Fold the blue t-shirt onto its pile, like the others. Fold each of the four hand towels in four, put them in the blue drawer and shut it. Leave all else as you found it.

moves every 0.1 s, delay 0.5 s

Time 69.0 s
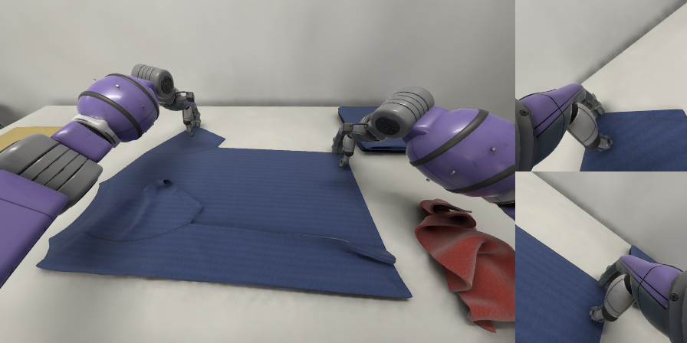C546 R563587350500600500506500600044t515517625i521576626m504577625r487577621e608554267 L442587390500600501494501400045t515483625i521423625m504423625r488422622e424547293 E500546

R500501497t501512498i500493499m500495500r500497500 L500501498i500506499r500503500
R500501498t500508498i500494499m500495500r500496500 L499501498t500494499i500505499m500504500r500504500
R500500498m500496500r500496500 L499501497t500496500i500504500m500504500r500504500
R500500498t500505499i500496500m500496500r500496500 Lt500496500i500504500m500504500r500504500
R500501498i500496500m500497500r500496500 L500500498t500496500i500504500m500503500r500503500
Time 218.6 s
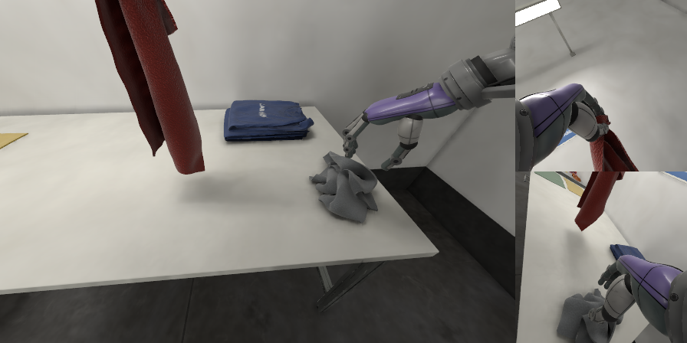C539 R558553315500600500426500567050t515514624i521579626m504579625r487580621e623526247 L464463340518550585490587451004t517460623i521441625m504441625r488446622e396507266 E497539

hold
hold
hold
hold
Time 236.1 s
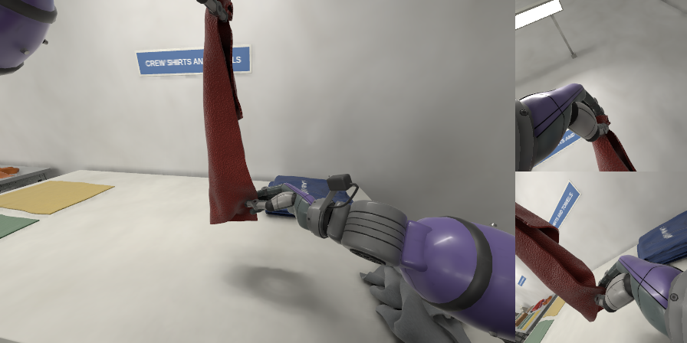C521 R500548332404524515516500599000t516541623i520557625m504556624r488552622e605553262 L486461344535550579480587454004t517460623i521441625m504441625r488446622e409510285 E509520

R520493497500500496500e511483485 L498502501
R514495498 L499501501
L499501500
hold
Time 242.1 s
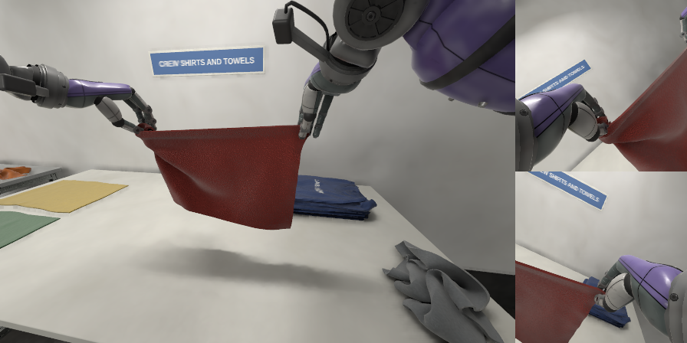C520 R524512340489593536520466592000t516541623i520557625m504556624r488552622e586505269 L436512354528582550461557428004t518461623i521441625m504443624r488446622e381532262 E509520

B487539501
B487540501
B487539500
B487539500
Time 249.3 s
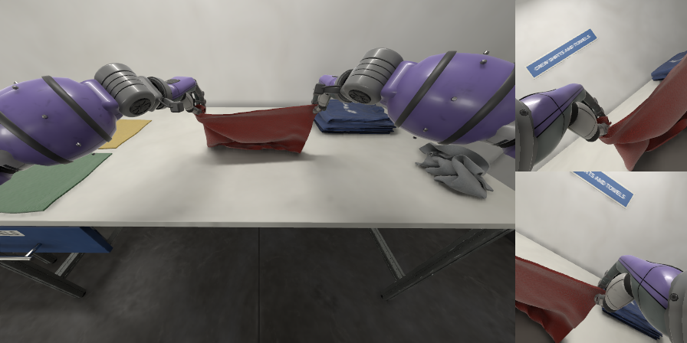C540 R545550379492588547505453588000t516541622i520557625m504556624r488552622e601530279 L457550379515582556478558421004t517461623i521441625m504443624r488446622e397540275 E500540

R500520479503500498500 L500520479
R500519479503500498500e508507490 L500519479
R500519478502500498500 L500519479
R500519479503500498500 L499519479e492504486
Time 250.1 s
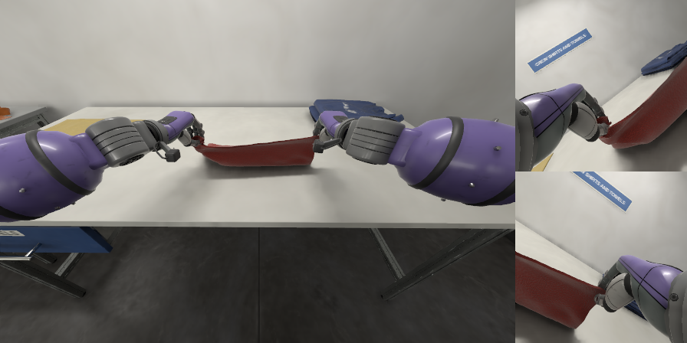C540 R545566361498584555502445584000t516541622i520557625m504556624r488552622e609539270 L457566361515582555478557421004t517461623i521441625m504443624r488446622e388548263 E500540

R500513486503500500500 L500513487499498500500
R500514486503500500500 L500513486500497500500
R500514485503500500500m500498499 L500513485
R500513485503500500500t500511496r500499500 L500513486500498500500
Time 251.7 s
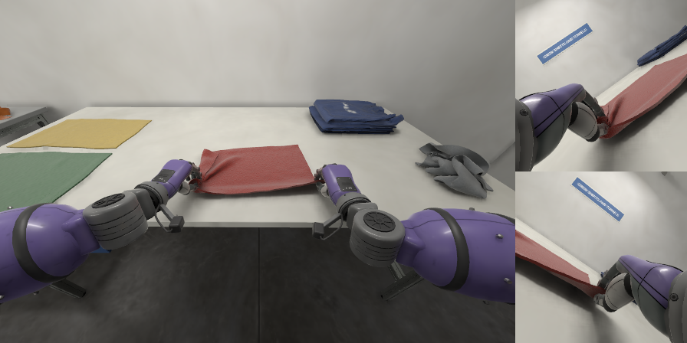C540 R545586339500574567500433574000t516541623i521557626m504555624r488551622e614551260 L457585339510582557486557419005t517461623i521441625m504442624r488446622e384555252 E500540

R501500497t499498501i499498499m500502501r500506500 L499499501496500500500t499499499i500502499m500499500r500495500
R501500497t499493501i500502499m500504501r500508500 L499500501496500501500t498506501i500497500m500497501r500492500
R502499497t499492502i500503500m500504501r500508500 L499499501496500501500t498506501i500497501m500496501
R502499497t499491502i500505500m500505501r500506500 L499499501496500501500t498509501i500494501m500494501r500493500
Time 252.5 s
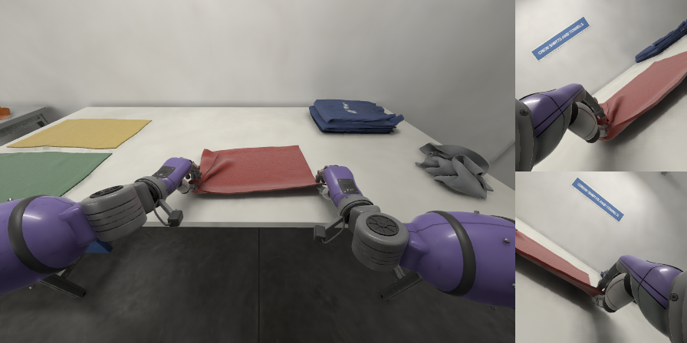C540 R546586337500574567500433574008t515536624i521558625m504559625r488558622e615550259 L456585340509586551485551416013t516467624i521439625m504439625r488439622e384554253 E500540

R501499497t500498500r500502500 L499498501497500500500t500501500i500498500m500499500r500497500
R501500497t500496500i500504500m500504500r500504500 L500498501496500500500t500505500i500495500m500495500r500494500
R501499497t500499500i500501500m500501500r500501500 L499497501496500501500t500502500i500498500m500499500r500499499
R501494500495499499500t500495500i500505500m500505500r500505500 L497493502495500501500t500505500i500495500m500495500r500495499
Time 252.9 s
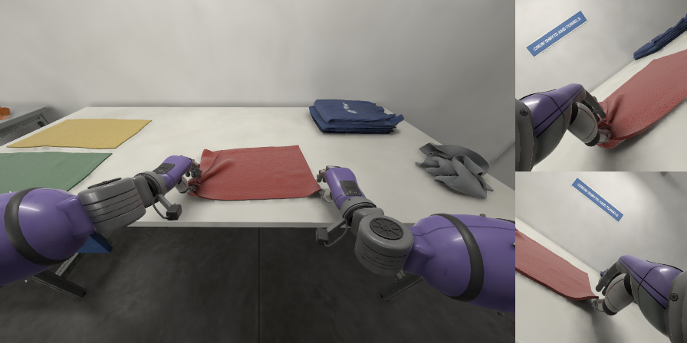C540 R546585336500574567500433574018t515530625i521563625m504563625r488563621e615550258 L456584340508588546485547413026t515474624i521433626m504432625r488434622e384552254 E500540

R502488503490497499500t500498500i500501500m500502500r500502500 L496489502493500501500t500502500i500498500m500499500r500499500
R502485505488496499500t500494500i500506500m500506500r500506500 L495487503493500502500t500505500i500495500m500495500r500494500
R502485504487496499500t500499500i500501500m500501500r500501500 L495487503493500502500t500502500i500499500m500499500r500498500
R501484505487496499500t500494500i500506500m500506500r500506500 L495487503492500501500t500505500i500495500m500495500r500495500
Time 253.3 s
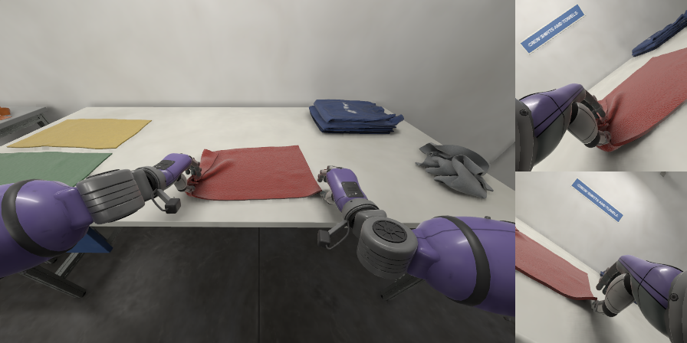C540 R546585334500574567500433574024t515527625i521566625m504566626r488567622e616550257 L455583340507591542484542411033t515477624i521429626m504429625r488429622e385551256 E500540

R501484505487496499500t500499500i500501500m500501500r500501500 L494486503492500501500t500502500i500499500m500498500r500499500
R502485504487496499500t500494500i500506500m500506500r500506500 L494487503492500501500t500506500i500495500m500494500r500495500e501486507
R502485504487496499500t500499500i500501500m500501500r500501500e499481504 L495486503492500502500t500502500i500499500m500499500r500499500e501486508
R502485504488496499500t500494500i500506500m500506500r500506500 L495487502492500502500t500505500i500495500m500495500r500495500e503491508
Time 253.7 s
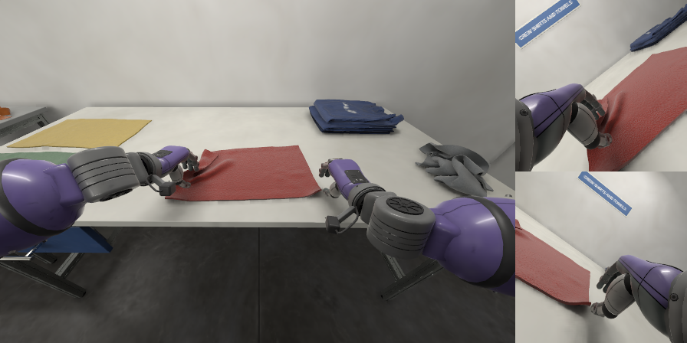C540 R547580336499584554495446584033t515523625i521571625m504571626r488572622e617543257 L453579341505594532484533407040t515481624i521425626m504425626r488424621e385547258 E500540

R501485505488496499500t500499500i500501500m500501500r500501500 L495487503492500501500t500501500i500498500m500499500r500498500
R501485505487497499500t500494500i500506500m500506500r500506500 L495487503493500501500t500505500i500494500m500495500r500495500
R501486505488497499500t500492500i500507500m500507500r500507500 L495487503493500501500r500496500
R501491503492498500500 L497492502
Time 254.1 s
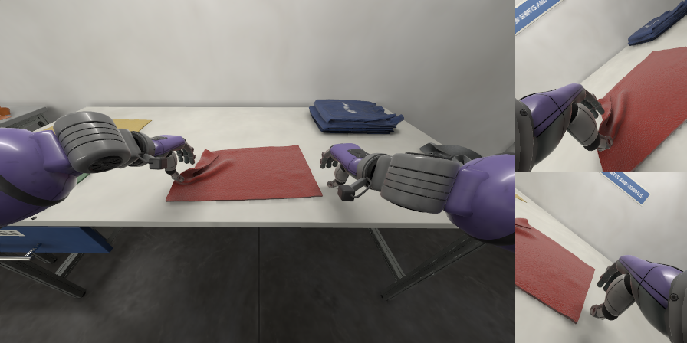C540 R548574337497593537489463592041t515519625i521575625m504575626r487576622e618536258 L451573341504598521483521404049t515485624i521422626m504421626r488421621e386542261 E500540

hold
R500500499500500500500 L500499499
hold
R500500500 L500500500
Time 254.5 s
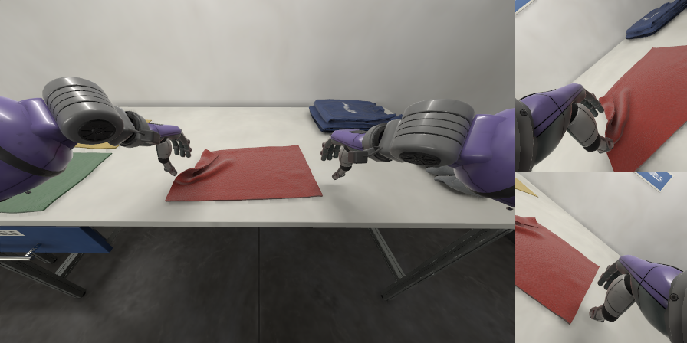C540 R548567338497598519484480597052t514514625i521580626m503581626r487581622e616530261 L449567342502599510483510402057t514489624i521417626m504417626r488416622e388539265 E500540

B501500500
B509502500
B523506500
L499502503499500500500 B538510500
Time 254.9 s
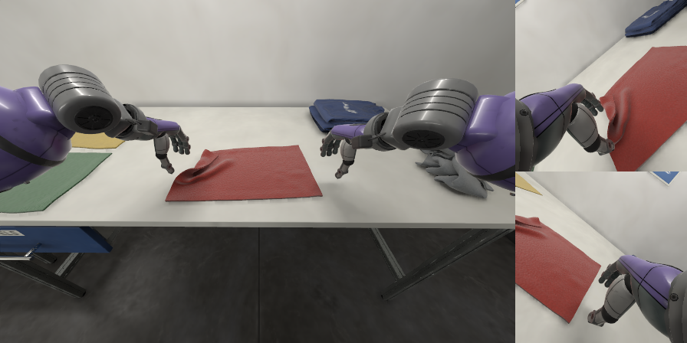C540 R548567338497598517483483597060t514509625i521584625m503584626r487585622e615530262 L449567342502600509483509402059t514490624i521416626m504416626r488415622e388539265 E500540

B549513500
B553514500
B551513500
B543511500
B528507500
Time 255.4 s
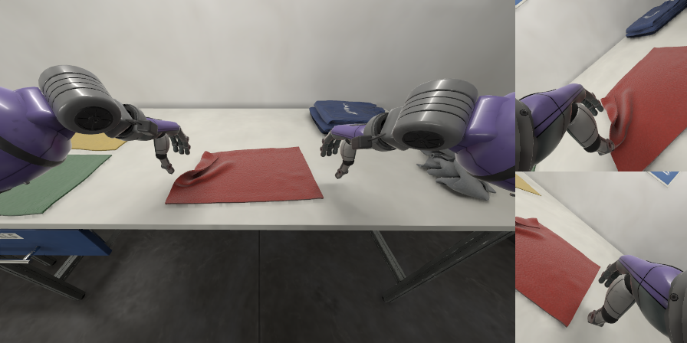C540 R548566339497598518483482597060t514509625i521584625m503584626r487585622e614530265 L448566342502600509483510402059t514490624i521416626m504416626r488415622e387539269 E500540

L501498497 B512503499
hold
hold
hold
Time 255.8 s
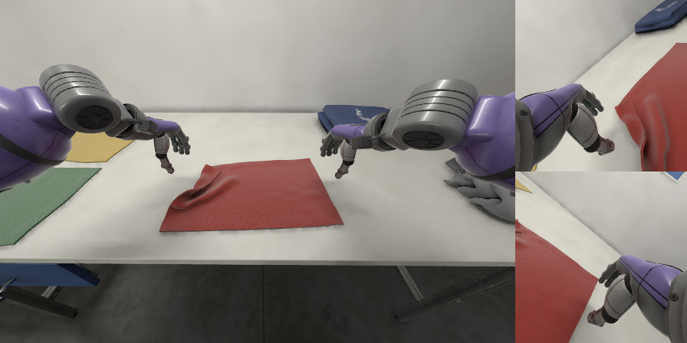C540 R549567338497598517483483597060t514509625i521584625m503584626r487585622e615530263 L449567342502600508483508402059t514490624i521416626m504416626r488415621e388539267 E500540

hold
hold
hold
R498501499499499500500 L502500500499507503500t501502500i500499500m500498500r500499500
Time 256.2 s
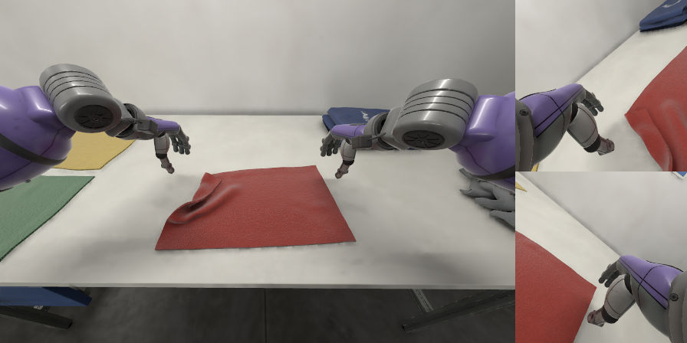C540 R548567338497598517483483597060t514509625i521584625m503584626r487585622e615530262 L449567342502600508483509402059t514490624i521416626m504416626r488415621e388539266 E500540

R496503498 L504500500497514505500t501503500i500498500m500497500r500498500
R495504497498498499500 L506500500497516506500r500497500
R495504496498498499500 L506500499497516507500t500502500i500498500m500498500
R494503497498498500500 L505500499497516507500t500502500i500498500m500498500r500498500
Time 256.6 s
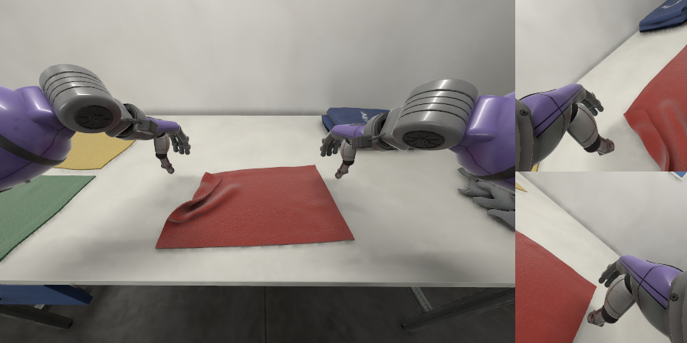C540 R548567338497598517483483597060t514509625i521584625m503584626r487585622e615530262 L449567342502600508483509402059t514490624i521415626m504416626r488415621e388539265 E500540

R494504497498498500500 L505500500497516506500t500503500i500497500m500497500r500498500
R495504497 L506500500497516506500t500503500r500498500
R495504497498498499500 L506500499496517507500t500503500i500497500m500497500r500497500
R495503497 L505500499496517507500
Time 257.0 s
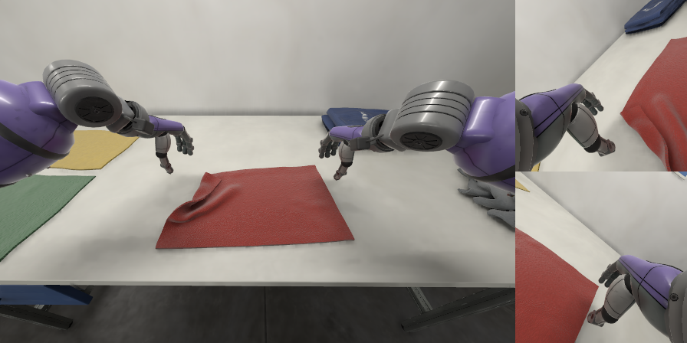C540 R547568337498599515481485597060t514509625i521584625m503584626r487585622e615530263 L450567342496600505464503407064t515493624i521414626m504413626r487413622e390538268 E500540

R495503497498498500500 L505500499497516506500t500503500i500497500m500497500r500497500
R495504497498498500500 L505501499497516506500
R495504497498498500500 L506501499497516507500t500503500i500497500m500497500r500497500
R495504497498498499500 L506501499497516507500e509494510
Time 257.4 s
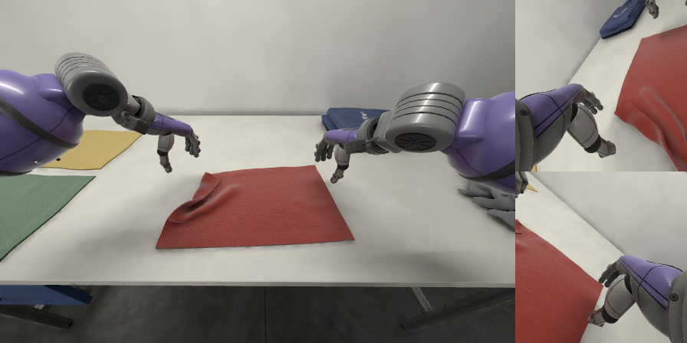C540 R545570336498599513479487597060t514509625i521584625m503584626r487585622e614530264 L452567342487599503443495418070t515496624i521411626m504411626r487411622e393537272 E500540

R495503497498498499500 L506500499497516507500t500503500i500497500m500497500r500497500
R495503497 L505499499497516507500
R495503498499498500500 L505500499496516506500t500503500i500497500m500497500r500497500
R495504497498498500500 L505501498496516506500
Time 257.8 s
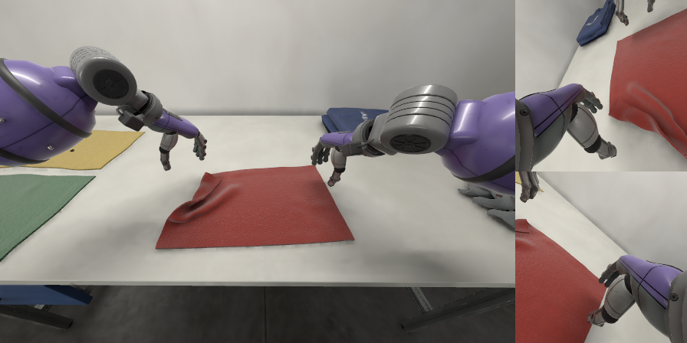C540 R542571335498599510476490597060t514509625i521584625m503584626r487585622e613530265 L454567341478598502426485435076t515498624i521408626m504408626r487407622e397536276 E500540

R495504497498498500500 L505501498497516507500t500503500i500498500m500497500r500497500
R495504497498498499500 L505500499497516507500
R495503497498498499500 L505500499497516506500t500502500i500498500m500498500r500497500
R495503498498498500500 L506501499497516506500
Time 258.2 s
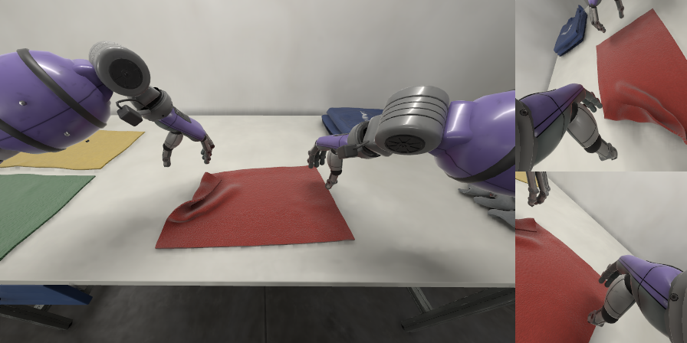C540 R540572333499600507474492596060t514509625i521584625m503584626r487585622e612530266 L456567341469595504415474455082t515502624i521405626m504405626r487404622e401534280 E500540

R495503497498498500500 L505501498497516507500t500502500i500497500m500497500r500498500
R495504497 L505500498497516507500
R494504497498498500500 L505500498496516506500t500503500i500498500m500497500r500497500
R494504497498498499500 L505501499496517507500r500498500e512493507
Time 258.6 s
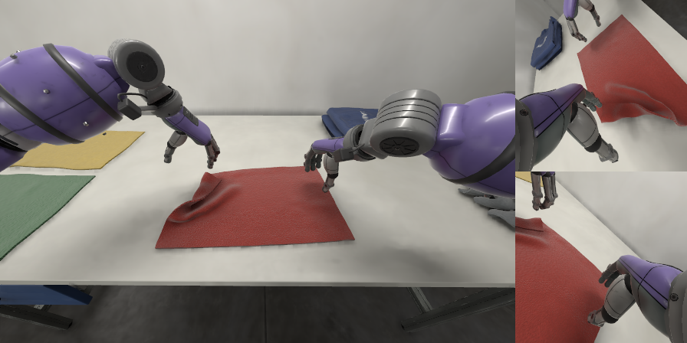C540 R538574332499600505471495595060t514509625i521584625m503584626r487585622e612531268 L458567340462592507410465475087t515505624i521402626m504402626r487402622e405533283 E500540

R495504497498498499500 L505502499497515506500
R497506498 L503505499498510504500
R499509500 L501510499
R500511500 L500513500
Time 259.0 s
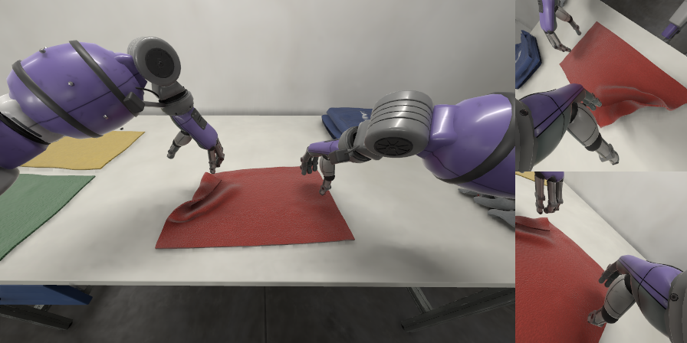C540 R536575330499600502468498595060t514509625i521584625m503584626r487585622e610531269 L460567340455588514411455502093t515507624i522399626m504399626r487399622e411532288 E500540

R500511500e501501499 L500513500
R500510500 L500512500
R500510500 L500513500
R500511500 L500513500
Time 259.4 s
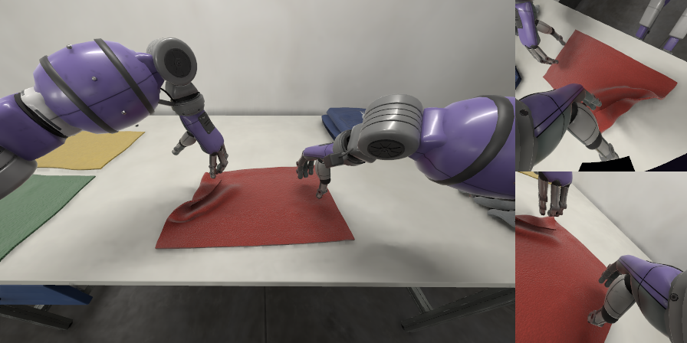C540 R534578329500600500466500594060t514509625i521584625m503584626r487585622e609532270 L461569339452586519416449520095t515509624i521399626m504398626r487397622e414531289 E500540

R500511500 L500512500
R500510500 L500512500
R500510500 L500512500
R500506500 L500508500
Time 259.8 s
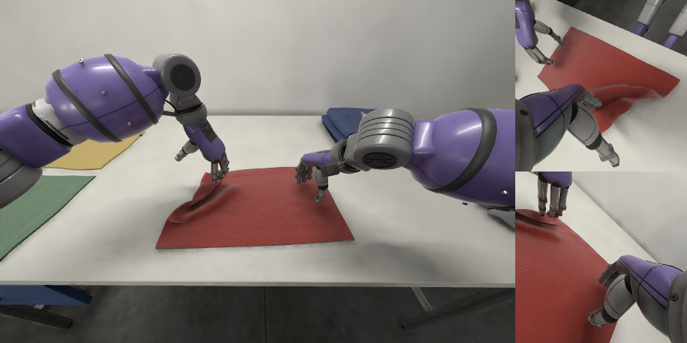C540 R534583329500600500466500594060t514509625i521584625m503584626r487585622e609533270 L461574339452586519416449519095t515509624i521399626m504398626r487397622e413534289 E500540

R500502500
Rm501500500
hold
hold
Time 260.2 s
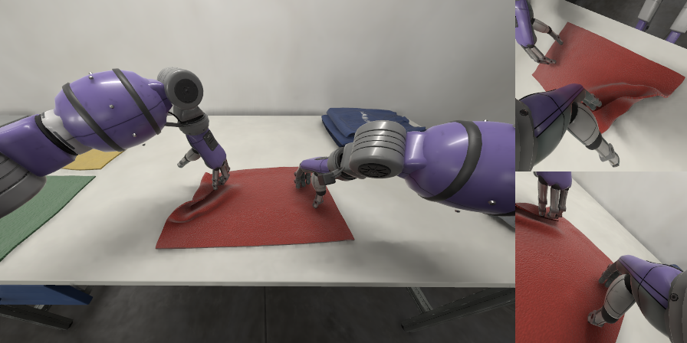C540 R534587330500600500466500594060t514509625i521584625m503584626r487585622e609535270 L461580339452586519416449519095t515509624i521399626m504398626r487397622e413537289 E500540

hold
hold
R500501500
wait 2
L495500502
Rt501500499m500501499 L489500504
L487500505
Ri500501500 L488500505
L488500505
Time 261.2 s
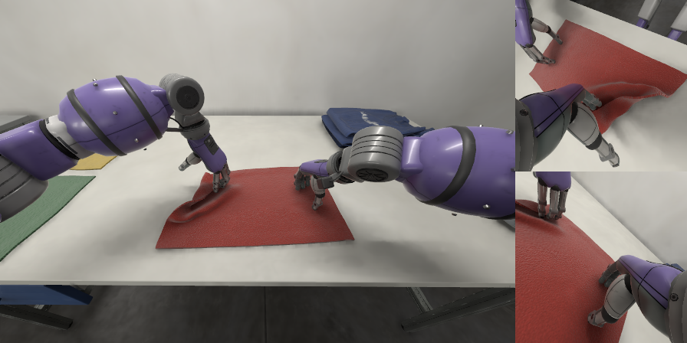C540 R534588330500600500466500594060t514509625i521584625m504584625r487585622e609536270 L461581339452586519416449519095t515509624i521399626m504398626r487397622e413537289 E500540

L487500505
Rt500500501m499500501 L487500505
L487501504
L487501504
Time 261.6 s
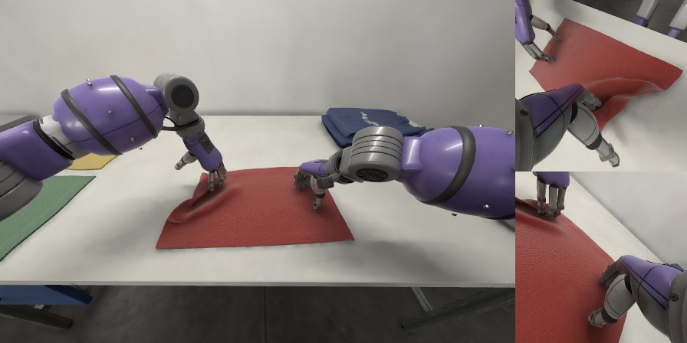C540 R534588329500600500466500594060t515509624i521584625m504585624r487585622e609536270 L457581341452586519416449519095t515509624i521399626m504398626r487397622e411537288 E500540

L487500505
L488500505
L487500505
L487500505
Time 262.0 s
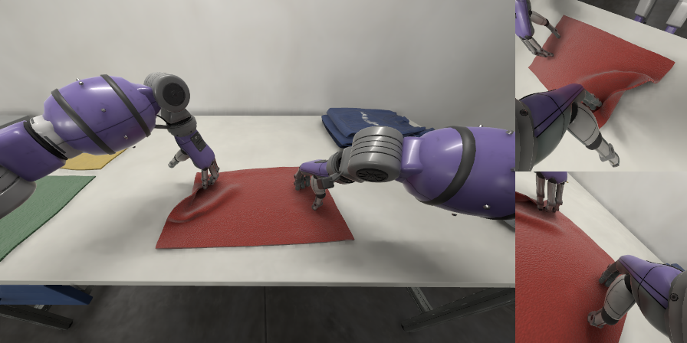C540 R534588329500600500466500594061t515509624i521584625m504585625r487585622e609536270 L452581343452586519416449519095t515509624i521399626m504398626r487397622e410537286 E500540

Rm501500501 L487500506
L487500505
Rt500500499m501500500 L487500505e497497498
L487500505e497495498
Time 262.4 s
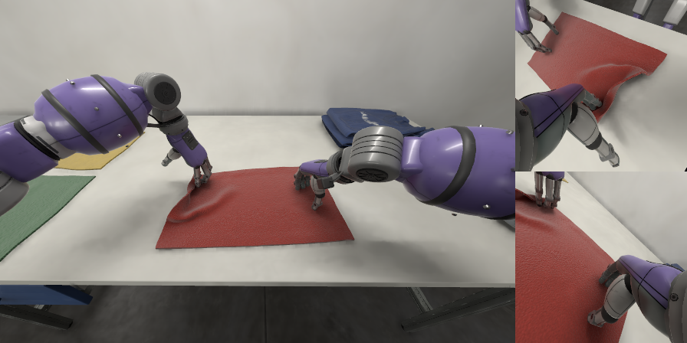C540 R534588329500600500466500594060t515509625i521584625m503585625r487585622e609536270 L447581345452586519416449519095t515509624i521399626m504398626r487397622e408537286 E500540

L486499506
L487499505
L487500505
Rt500500501 L487500505
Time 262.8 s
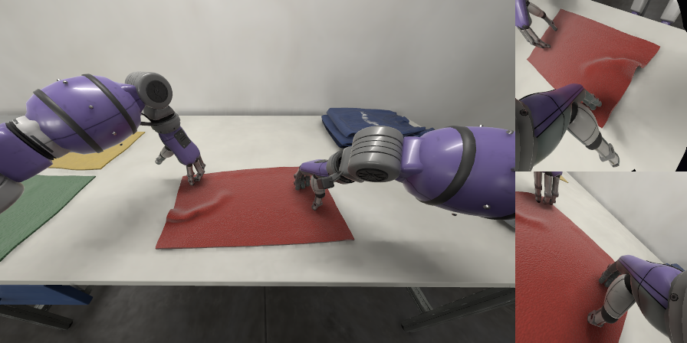C540 R534588330500600500466500594060t515509625i521584625m504584626r487585622e609536270 L441581347452586519416449519095t515509624i521399626m504398626r487397622e407537285 E500540

Ri500499500 L487500505
L487500505
L487500505
Rm499500500 L487500505
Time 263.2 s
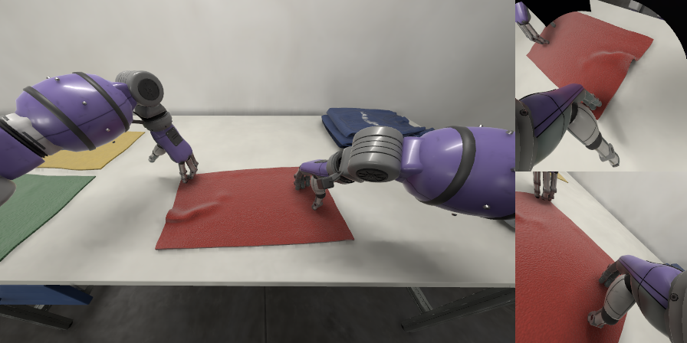C540 R534588330500600500466500594060t515509624i521585625m504584625r487585622e609536270 L435581349452586519416449519095t515509624i521399626m504398626r487397622e406536284 E500540

L488498505
Rt500500499 L491488501
L495477497
L496472494
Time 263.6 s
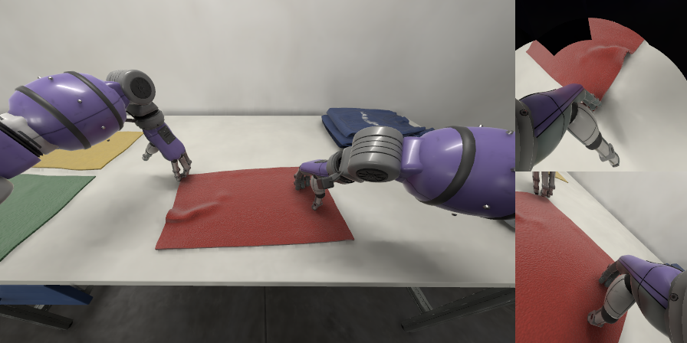C540 R534588330500600500466500594060t515509625i521584625m504584625r487585622e609536270 L429581352452586519416449519095t515509624i521399626m504398626r487397622e406536284 E500540

L496471494
Ri500501500 L496472494
Rt500500501 L497473495
Rm501500501 L498483497
